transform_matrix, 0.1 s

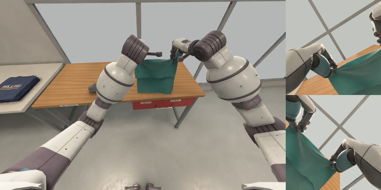R 736 -198 1202, 48 0 -88, 84 29 46, 0, tips 22 46 154, 30 66 156, 7 64 154. L 735 16 1201, 48 -1 -88, -87 -10 -48, 0, tips 16 -45 153, 29 -63 155, 4 -65 155. Base. Head 0 49. Camera 157 -1 1500, 66 0 -75, 0 -100 0
right matrix: -0.254 0.841 0.477 0.736 0.957 0.291 -0.004 -0.198 -0.142 0.455 -0.879 1.202; gripper: 0.000; thumb: 0.022 0.046 0.154; index: 0.030 0.066 0.156; middle: 0.007 0.064 0.154
left matrix: 0.082 -0.873 0.482 0.735 -0.995 -0.097 -0.007 0.016 0.053 -0.479 -0.876 1.201; gripper: 0.000; thumb: 0.016 -0.045 0.153; index: 0.029 -0.063 0.155; middle: 0.004 -0.065 0.155
base: 0.000 0.000 0.000
head: 0.000 0.849

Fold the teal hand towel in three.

right matrix: -0.255 0.841 0.478 0.736 0.956 0.292 -0.004 -0.197 -0.143 0.456 -0.878 1.202; thumb: 0.026 0.085 0.135; index: 0.028 0.036 0.142; middle: 0.007 0.052 0.148
left matrix: 0.082 -0.873 0.482 0.735 -0.995 -0.097 -0.007 0.017 0.053 -0.479 -0.876 1.201; thumb: 0.026 -0.086 0.136; index: 0.028 -0.036 0.142; middle: 0.007 -0.051 0.147
base: -0.001 -0.018 0.023
